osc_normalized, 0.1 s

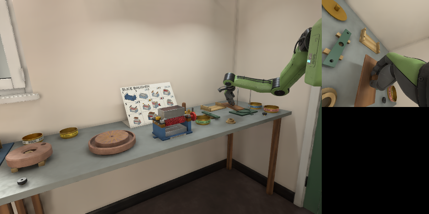R 396 -534 117, -39 -17 -91, 38 -93 1, 15, tips 16 30 124, 24 58 125, 6 64 126, -10 43 56. Base. Camera 382 836 438, 37 -89 -25, -93 -37 -5

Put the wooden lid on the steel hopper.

[0.089, 0.080, 0.050, 0.032, -0.006, 0.108, 1.00, 0.000, 0.000, 0.000, 0.000, 0.000, 0.000, 0.000, 0.000, 0.000, 0.000, 0.000, 0.000, 0.000, 0.000, 0.000]
